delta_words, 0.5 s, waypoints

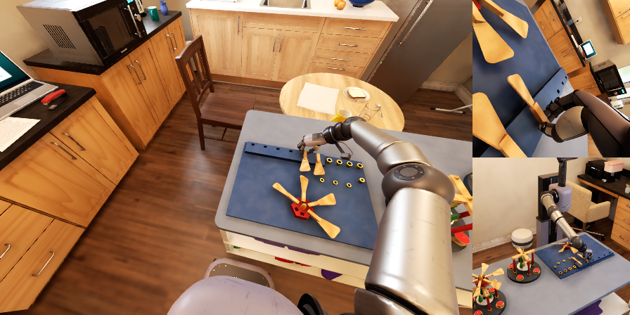R 291 561 442, 3 99 15, -97 0 23, 7, tips 13 29 104, 19 48 105, 5 48 105, -8 36 47. Base. Camera 605, 0 81 59, 100 0 0

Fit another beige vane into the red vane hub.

R left 18 up 38 near 72 tipaway 0 close 7t501512496i499494498m500495498r500500499 B500500500
